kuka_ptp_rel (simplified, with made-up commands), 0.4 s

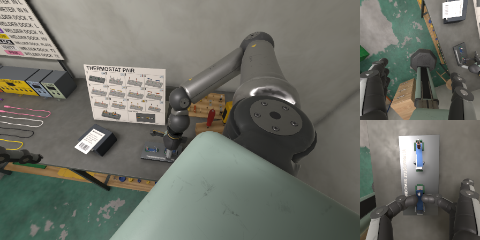R joints 88 75 -119 139 -55 -29 -159, 332 -269 44, 18 13 -98, 55 -83 -1, 6, tips 0 -13 128, 23 91 139, 0 10 130, -23 89 140. L joints 147 28 -110 120 -71 47 -89, 398 102 403, 0 0 -100, 0 -100 0, 126, tips 0 76 145, 23 -74 147, 0 -74 147, -23 -74 147. Torso joints 773. Base. Head -52 52. Camera 100 -61 672, 38 -48 -79, -79 -62 0

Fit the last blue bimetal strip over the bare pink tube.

R: PTP_REL {A1 1.88, A2 -7.60, A3 0.94, A4 -2.14, A5 -8.41, A6 4.57, A7 10.18}
R: GRIP(0.0)
